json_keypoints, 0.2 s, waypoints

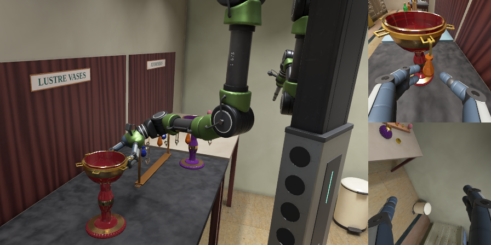R 346 -598 1173, 46 -74 -50, 0 -56 83, 126, tips 0 -75 146, 12 74 147, -12 74 147. L 396 420 961, -30 80 -52, 94 33 -2, 39, tips 0 28 145, 12 -27 146, -12 -28 147. Base. Camera -440 933 1395, 68 -68 -27, -69 -72 6
{"right": {"points": [290.9, -509.3, 1232.7, 346.5, -556.7, 1112.8, 345.9, -638.6, 1233.8], "thumb": [0.0, -74.9, 145.6], "index": [11.5, 73.7, 146.7], "middle": [-11.5, 73.7, 146.7]}, "left": {"points": [431.5, 324.0, 1023.5, 423.5, 429.8, 960.3, 368.2, 410.2, 961.6], "thumb": [0.0, 28.5, 145.3], "index": [11.5, -26.6, 146.3], "middle": [-11.5, -27.9, 146.8]}, "base": [0.0, 0.0, 0.000]}

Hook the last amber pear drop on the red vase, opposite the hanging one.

{"right": {"points": [290.9, -509.4, 1232.7, 346.5, -556.7, 1112.7, 345.8, -638.7, 1233.6], "index": [11.5, 73.6, 146.8], "middle": [-11.5, 73.6, 146.8]}, "left": {"points": [439.4, 293.1, 1028.5, 441.8, 405.3, 977.1, 385.3, 393.0, 980.1], "thumb": [0.0, 27.5, 145.3], "index": [11.5, -26.9, 146.2], "middle": [-11.5, -27.6, 146.8]}}
